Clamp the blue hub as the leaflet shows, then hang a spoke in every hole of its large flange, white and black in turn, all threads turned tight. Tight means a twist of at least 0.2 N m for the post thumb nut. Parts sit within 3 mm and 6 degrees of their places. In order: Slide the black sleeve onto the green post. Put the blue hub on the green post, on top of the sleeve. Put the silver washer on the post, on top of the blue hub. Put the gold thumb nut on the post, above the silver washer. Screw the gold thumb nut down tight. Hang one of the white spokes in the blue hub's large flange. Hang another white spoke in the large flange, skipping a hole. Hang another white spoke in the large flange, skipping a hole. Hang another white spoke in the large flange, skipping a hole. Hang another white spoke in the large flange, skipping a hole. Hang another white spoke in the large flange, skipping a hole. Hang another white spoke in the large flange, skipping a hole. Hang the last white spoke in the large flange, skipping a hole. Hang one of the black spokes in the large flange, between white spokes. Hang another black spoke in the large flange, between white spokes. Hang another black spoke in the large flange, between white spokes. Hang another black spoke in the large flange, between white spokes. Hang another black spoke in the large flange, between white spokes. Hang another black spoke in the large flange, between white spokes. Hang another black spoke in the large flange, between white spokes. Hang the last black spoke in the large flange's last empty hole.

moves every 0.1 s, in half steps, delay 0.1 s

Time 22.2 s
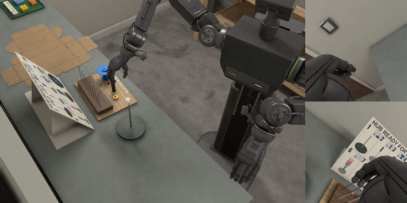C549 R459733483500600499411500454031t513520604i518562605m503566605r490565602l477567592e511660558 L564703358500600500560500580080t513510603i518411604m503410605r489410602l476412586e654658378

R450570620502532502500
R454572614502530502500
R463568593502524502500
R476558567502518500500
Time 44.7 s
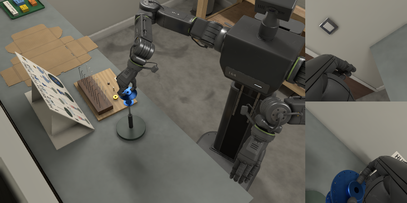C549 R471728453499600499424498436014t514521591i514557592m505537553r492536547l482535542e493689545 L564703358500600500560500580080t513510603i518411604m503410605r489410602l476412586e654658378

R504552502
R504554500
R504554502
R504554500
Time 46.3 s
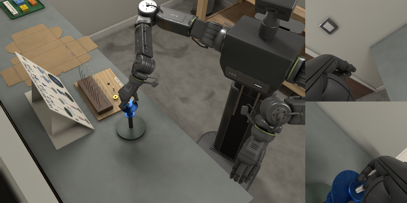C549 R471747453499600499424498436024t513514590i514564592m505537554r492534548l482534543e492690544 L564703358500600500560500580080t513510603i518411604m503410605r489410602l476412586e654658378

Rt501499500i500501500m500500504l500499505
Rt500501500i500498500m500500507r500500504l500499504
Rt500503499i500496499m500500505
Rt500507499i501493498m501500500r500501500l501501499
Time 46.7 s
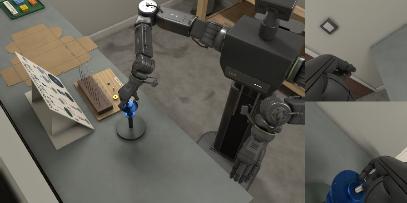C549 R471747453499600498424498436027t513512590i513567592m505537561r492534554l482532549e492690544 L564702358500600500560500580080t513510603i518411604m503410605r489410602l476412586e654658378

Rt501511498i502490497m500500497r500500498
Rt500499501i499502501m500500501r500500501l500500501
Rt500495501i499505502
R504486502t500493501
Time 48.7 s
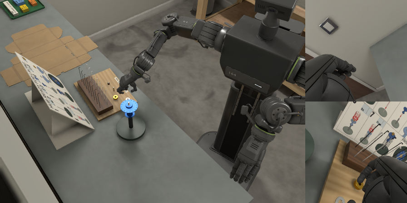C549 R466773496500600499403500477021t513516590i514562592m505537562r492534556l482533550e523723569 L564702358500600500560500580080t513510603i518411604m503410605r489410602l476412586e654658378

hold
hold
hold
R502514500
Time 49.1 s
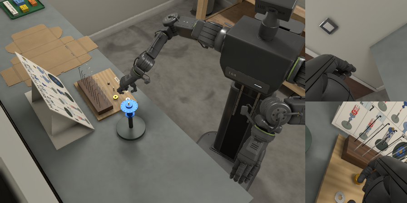C549 R466775497500600500402500479021t513516590i514562592m505537562r492534556l482533550e524723570 L564703358500600500560500580080t513510603i518411604m503410605r489410602l476412586e654658378

R500532498
R500550496
R500558498
R502552498
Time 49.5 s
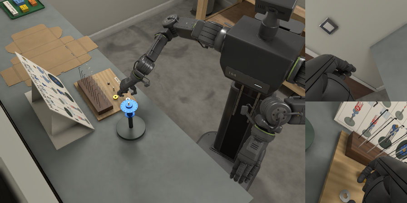C549 R465781497500600500402500479021t513516590i514562592m505537562r492534556l482533550e524725569 L564703358500600500560500580080t513510603i518411604m503410605r489410602l476412586e654658378

R502538500
R502520500
Re496498498
hold
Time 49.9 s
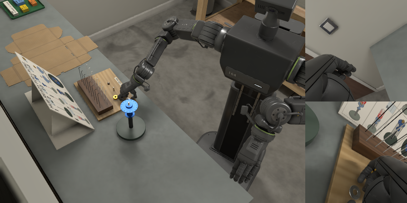C549 R465787497500600500402500479021t513516590i514562591m505537562r492534556l482533550e524727567 L564702358500600500560500580080t513510603i518411604m503410605r489410602l476412586e654658378

hold
hold
hold
R502500502t501503500i500498501
Rt501505500i501496501
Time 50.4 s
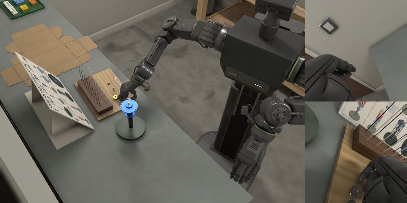C549 R465787497500600500402500479020t513517590i514562591m505537562r492534556l482533550e523727567 L564703358500600500560500580080t513510603i518411604m503410605r489410602l476412586e654658378

hold
R504500502i500495500
Rt500502500i500496500
Ri500496500
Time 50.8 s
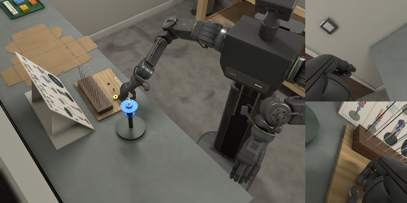C549 R465787497500600500402500479013t514521590i514557591m505537562r492534556l482533550e523727567 L564703358500600500560500580080t513510603i518411604m503410605r489410602l476412586e654658378

Rt500502500i500496501
Rt500503500i500496501
Rt500503500i500496500
Rt500503500i500495500
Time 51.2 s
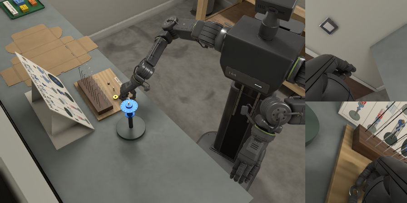C549 R465787497500600500402500479008t514524591i515553592m505537562r492534556l482533550e523727567 L564703358500600500560500580080t513510603i518411604m503410605r489410602l476412586e654658378

Rt500500499i500499500
Rt501503498i501496498m500500498r500500498l500500498
Rm500500497
Rt501504499i501496499r500500497l501500498
Rt500504499m500500497l501500498
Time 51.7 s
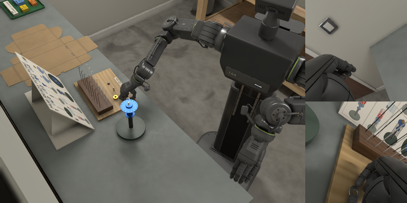C549 R465787497500600500402500479008t515524590i515553591m505537561r492534554l482533549e523727568 L564703358500600500560500580080t513510603i518411604m503410605r489410602l476412586e654658378

R502494500r500500498
R502490500m500500497r500500498l500500498
R502484500
R502478500i500495498m500500497r500500498l500500498
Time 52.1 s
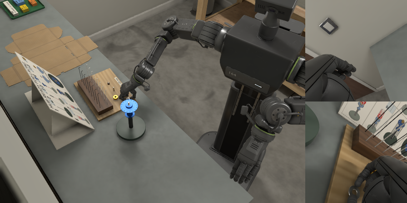C549 R465787497500600500402500479008t515524591i515552592m505537557r492534552l483533547e523726568 L564703358500600500560500580080t513510603i518411604m503410605r489410602l476412586e654658378

R502474500
R502474500
R502480502t500504498r499501499l500501499
hold
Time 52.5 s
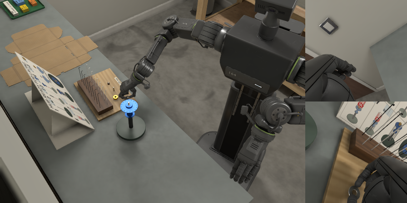C549 R465783497500600500402500479008t515524591i515552592m505537555r492534550l482533545e523725568 L564702358500600500560500580080t513510603i518411604m503410605r489410602l476412586e654658378

hold
R502498500
Rr500501499
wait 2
R504484490500498500500
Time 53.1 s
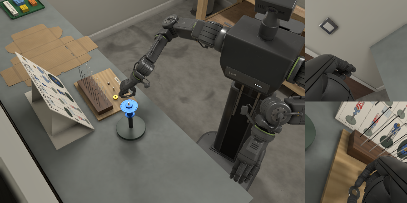C549 R465782497500600500402500479008t515524591i515552592m505537555r491535548l482534544e523725568 L564703358500600500560500580080t513510603i518411604m503410605r489410602l476412586e654658378

R505466480500494500500
R505440462500488500500e468476491
R506420450500484500500e456468486
R508404438500480500500e449462480
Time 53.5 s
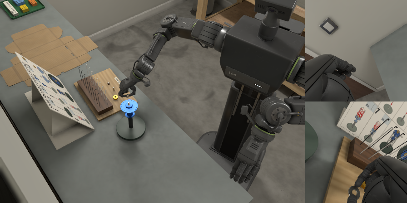C549 R466774492500600500404500473008t515524591i515552592m505537555r491535548l482534544e519722567 L564702358500600500560500580080t513510603i518411604m503410605r489410602l476412586e654658378

R508398434500478500500e445460476
R508394432500478500500e441456470
R510394432500478500500e439450466
R510394430500478500500
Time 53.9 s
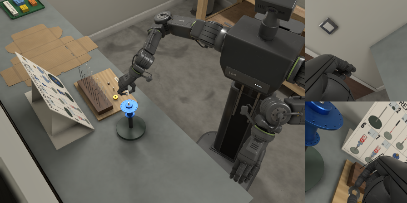C549 R467756480500600500408500462008t515524591i515552592m505537555r491535548l482534544e510715562 L564703358500600500560500580080t513510603i518411604m503410605r489410602l476412586e654658378

R510396430500476500500
R511402424500474500500
R511410416500472500500
R511424408498470500500
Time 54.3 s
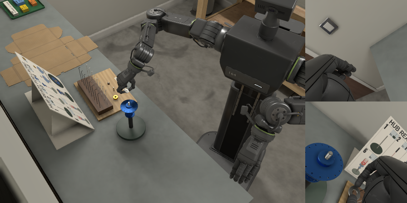C549 R468740467500600501414500448008t515524591i515552592m505537555r491535548l482534544e499703554 L564703358500600500560500580080t513510603i518411604m503410605r489410602l476412586e654658378

R511442406498470500500
R511474426498476500500
R508502454498484500500
R505514480
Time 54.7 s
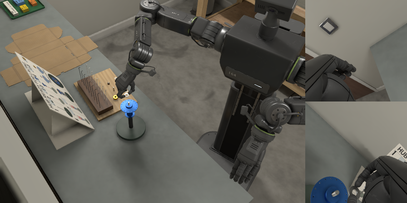C549 R469733455500600501422500437008t515524591i515552592m505537555r491535548l482534544e493690546 L564703358500600500560500580080t513510603i518411604m503410605r489410602l476412586e654658378

hold
hold
hold
hold
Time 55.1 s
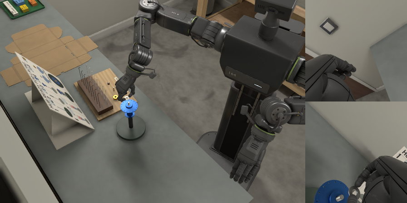C549 R469735453500600500424500435008t515524591i515552592m505537555r491535548l482534544e493687544 L564702358500600500560500580080t513510603i518411604m503410605r489410602l476412586e654658378

R506512498
R512526498
R512532498
R512530498
R508522500
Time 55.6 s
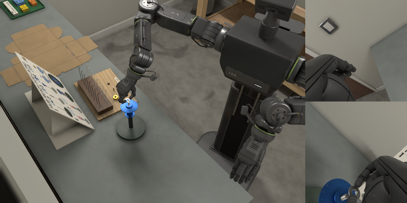C549 R471739453500600500424500436008t515524591i515552592m505537555r491535548l482534544e492687544 L564703358500600500560500580080t513510603i518411604m503410605r489410602l476412586e654658378

R506518500
R502512502
hold
hold
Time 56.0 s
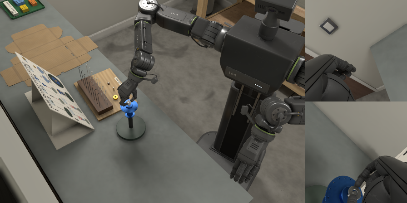C549 R471742453500600500424500435008t515524591i515552592m505537555r491535548l482534544e492687543 L564702358500600500560500580080t513510603i518411604m503410605r489410602l476412586e654658378

hold
R502498500
hold
R502502500
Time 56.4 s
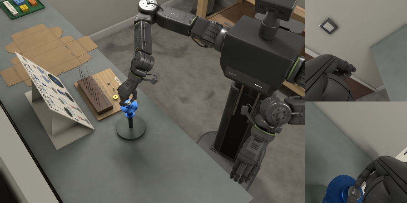C549 R471743453500600500424500436008t515524591i515552592m505537555r491535548l482534544e492687543 L564703358500600500560500580080t513510603i518411604m503410605r489410602l476412586e654658378

R502508502
R502514502
R502514502
R504510502t499502499i500498499
